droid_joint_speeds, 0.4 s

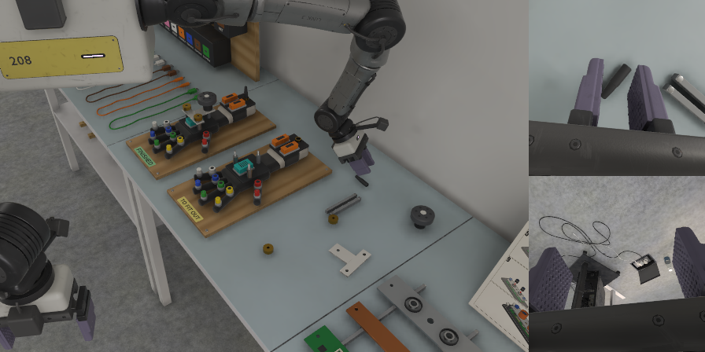R joints 69 13 -76 89 69 -98 72, 518 13 336, 0 0 -100, 0 100 0, 94. L joints -28 78 -82 90 136 57 -167, -71 643 56, 30 50 -81, 86 -52 0, 26. Torso joints 542. Base. Camera 936 260 958, -74 8 -67, 12 99 -1

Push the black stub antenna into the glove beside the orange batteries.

[0.00, 0.00, 0.00, 0.00, 0.00, 0.00, 0.00, 0.00, -0.09, -0.38, -0.08, -0.63, -0.83, 0.78, -0.18, 0.73, 0.000, 0.000, 0.000, 0.000]
